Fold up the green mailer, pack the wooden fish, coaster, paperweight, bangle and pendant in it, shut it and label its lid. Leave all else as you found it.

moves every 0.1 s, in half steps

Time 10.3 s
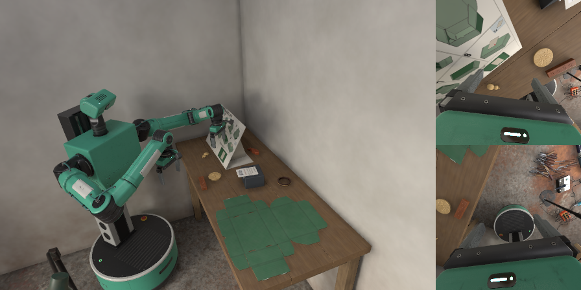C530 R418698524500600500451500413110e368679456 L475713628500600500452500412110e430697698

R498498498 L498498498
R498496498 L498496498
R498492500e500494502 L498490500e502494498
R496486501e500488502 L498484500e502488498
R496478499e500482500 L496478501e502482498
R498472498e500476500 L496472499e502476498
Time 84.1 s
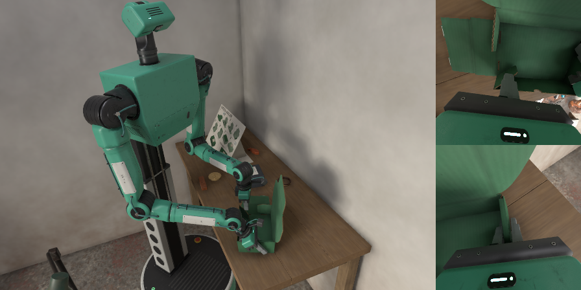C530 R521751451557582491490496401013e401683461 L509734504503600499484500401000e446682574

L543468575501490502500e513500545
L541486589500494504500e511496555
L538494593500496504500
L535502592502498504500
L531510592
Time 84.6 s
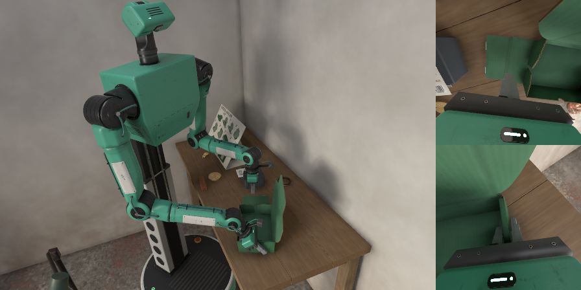C530 R521751451557582491490496401013e401683461 L519732530500600500489500401000e449681589

L526522592501498502500
L520536588
L513560565502500499500
L509574538504500498500
L505550515
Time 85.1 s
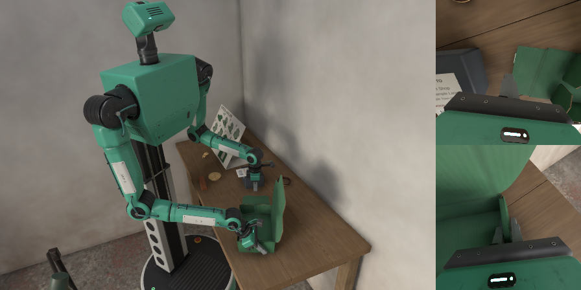C530 R521751451557582491490496401013e401683461 L523746548500600501489501401000e448678601

hold
hold
L499500498
L499504498
L499514503500498500500
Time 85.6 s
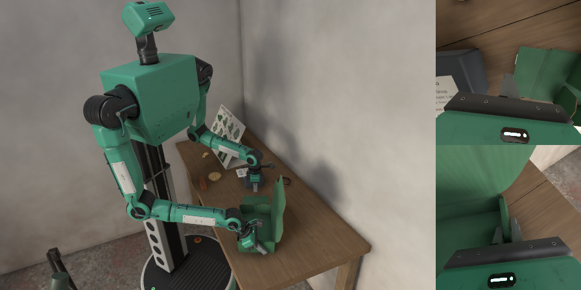C530 R521751451557582491490496401013e401683461 L523747548500600501490501401000e448678601

R502522495 L500526504
L500532504
L500528500
L499516498
L501506497
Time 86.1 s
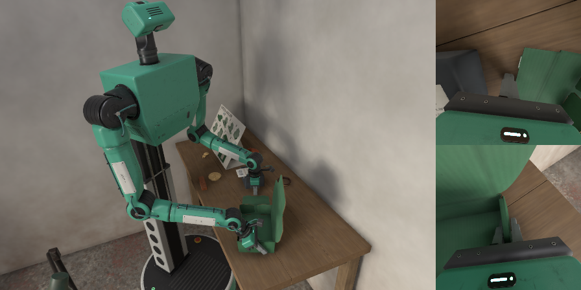C530 R521751451557582491490496401013e401683461 L522753549500600501490501400000e448678600

hold
hold
L500504491
L499502485
L499502480
L499502485
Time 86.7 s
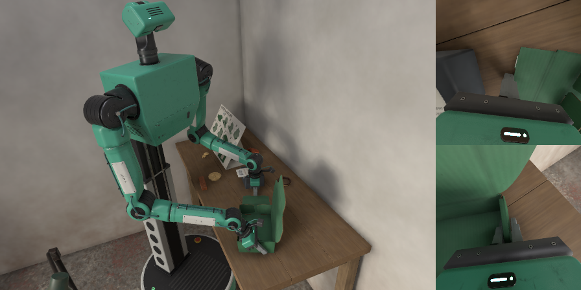C530 R521751451557582491490496401013e401683461 L522753547500600501490501400000e448678599

L498500487
L499498489
L499492489494500501500
L498486487487500502500
L498484487483500502500
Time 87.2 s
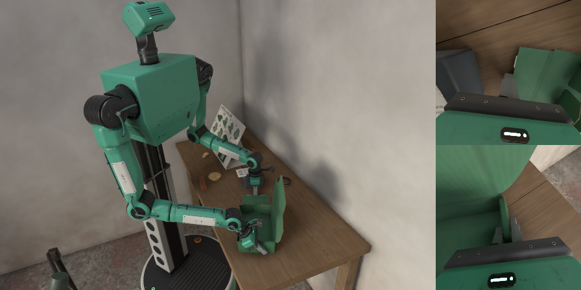C530 R522751451557582491490496401013e401683461 L522751546500600496491496401000e448678599

L498482486479500501500
L498478486477500502500
L498474481475500503500
L497472475479500503500
L496472469485500501500
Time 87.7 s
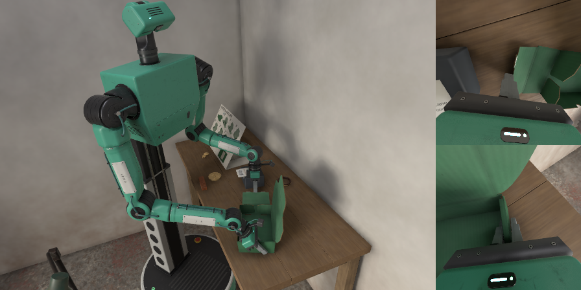C530 R522751451557581491490496401013e401683461 L522744543498597478491478403000e445676603

L495478458
L495486447500500500500
L495502443509500500500
L496510451515500499500
L498506472513500500500
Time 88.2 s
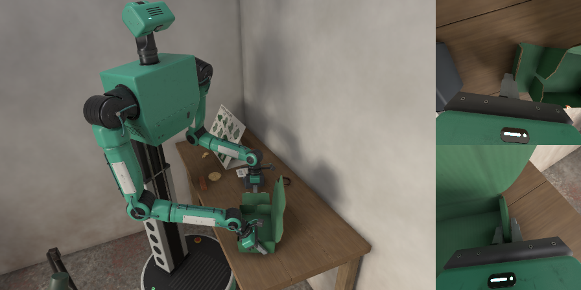C530 R522751451557581491490496401013e401683461 L521743532499599484491484402000e447679596

hold
hold
L500502496
hold
hold
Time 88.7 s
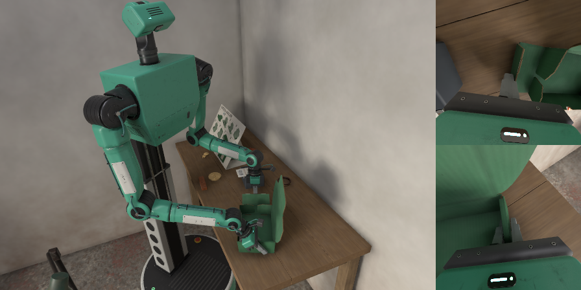C530 R522751451557581491490496401013e401683461 L521743532499599485491485402000e447680594

L500514500506500499500
L500532504519500498500
L500542504521502499500
L500556504520502499500
L500562500514500502500
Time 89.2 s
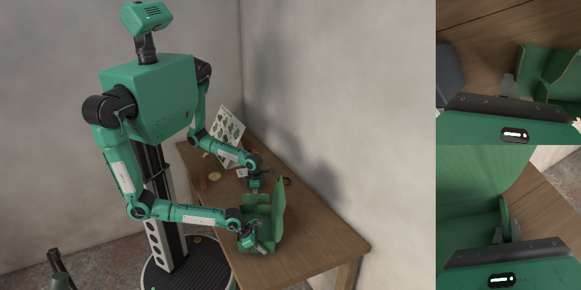C530 R522751451558581491490496401013e402683461 L521747533501600497491497400000e449680592

L499564494510500502500
R505504497500500500500 L513464496496500497514
L510442497492500497505
hold
hold
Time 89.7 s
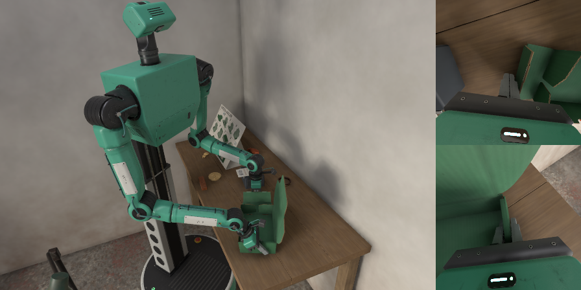C530 R523751450556582491490496401013e402683460 L522746532501600497491497400000e449681591

hold
R496512502
R495520503
L498500501
hold
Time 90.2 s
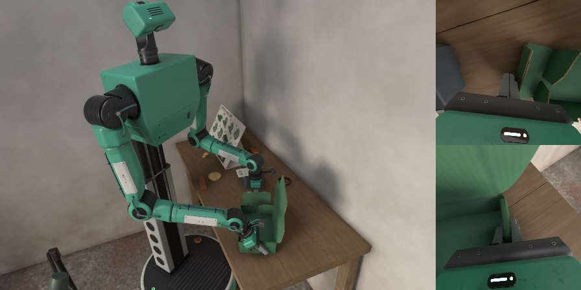C530 R523751451556582491490496401012e402683461 L522746533501600497491497400000e449680592

R496518500
hold
hold
L500502500
L503508501500502500500
L503510501
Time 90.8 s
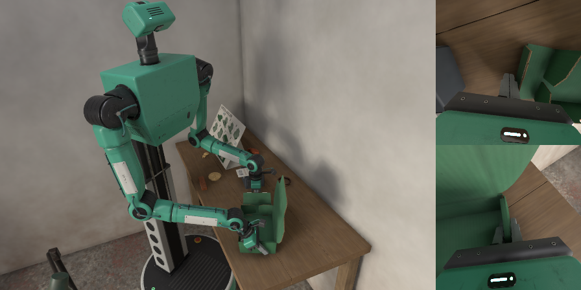C530 R523751451556583491490496401012e402683461 L522747533501600497490497401000e450680592

L503508501
L503508501501500502500
L501510502
L500512500503500501500
L497512499504500500500
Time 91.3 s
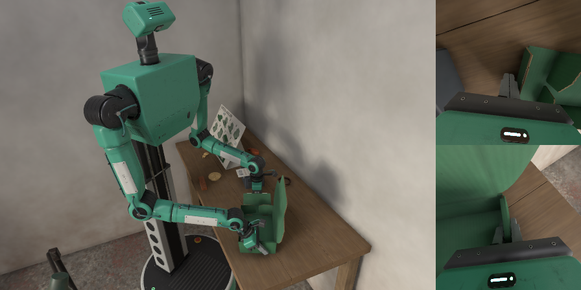C530 R523751451555583491490496401012e402683461 L523750533500600498490498401000e451681591

L497510499
L498510501504500498500
L501508497504500498500
L498506492504500500500
L497504488
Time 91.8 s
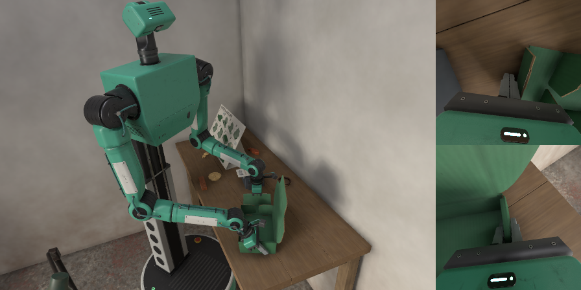C530 R522751451555583491490496401012e403683461 L523752533500600501490501400000e452681590

L498502487
L499500489
L498500487
L498500487
hold
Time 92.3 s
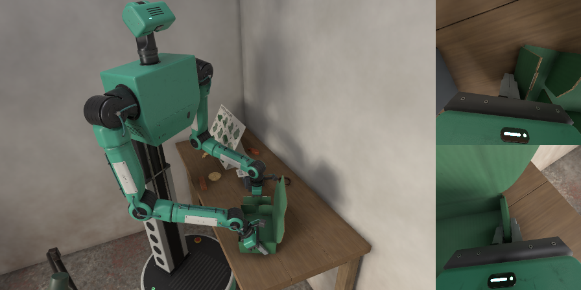C530 R522751450555583491490496401012e403683461 L523753530500600502490502401000e452682588

hold
L497496495
L497494495497500499500
L497490495496500500500
L497486495492500502500
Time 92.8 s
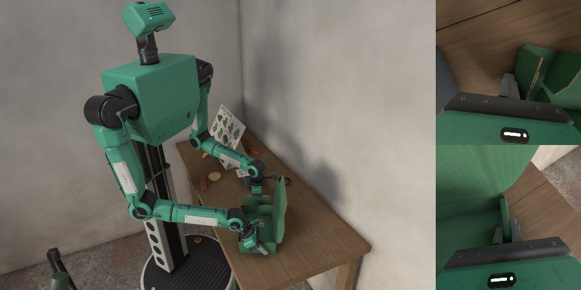C530 R522751451555583491490496401012e402683461 L523752530500600500490500401000e452682588

L497484493487500502500
L498484492483500502500
L497480490479500501500
L497476488474500501500
L497474484469500504500
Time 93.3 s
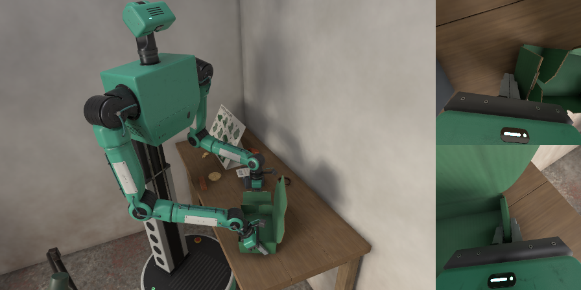C530 R522751450555583491490496401012e402683460 L523746528498598480490480403000e449680592

L497472479464500504500
L495468471464500504500
L496466464464500504500
L494464456468500502500
L495464453474500501500
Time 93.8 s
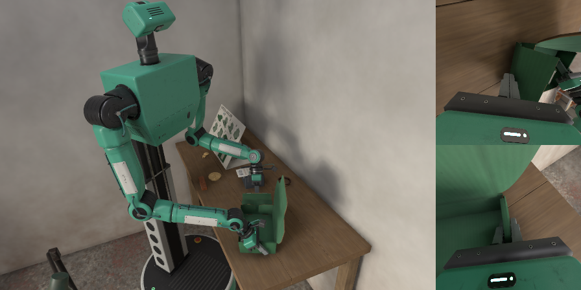C530 R522751450555583492491496401012e402683460 L522737519495586450491450414000e445679594

L496478469485500501500
L499492489494500501500
hold
hold
R496510502 L498498492500500500540
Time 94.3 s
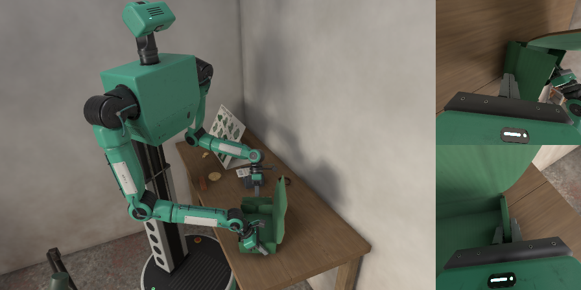C530 R522751450555583492491496400013e402683460 L521735516495584446491446416003e445679593

R496504502 L496498482500500500540
L494500465506500499530
L494504454513500498500
L493508461523500498500
L493514477531500496500
